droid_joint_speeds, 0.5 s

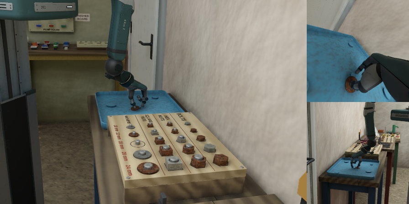R joints -56 86 102 -52 0, 306 388 21, 6 9 -99, 56 82 10, 14, tips 15 26 124, 15 67 125, 7 43 74. Torso joints 906. Base. Camera 817 -826 486, -32 89 -32, 93 36 5

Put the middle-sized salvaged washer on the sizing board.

[0.00, -0.12, 0.18, -0.06, 0.00, 0.85, 0.000, 0.000, 0.000, 0.000, 0.000, 0.000, 0.000, 0.000, 0.000, 0.000, 0.000, 0.000, 0.000]
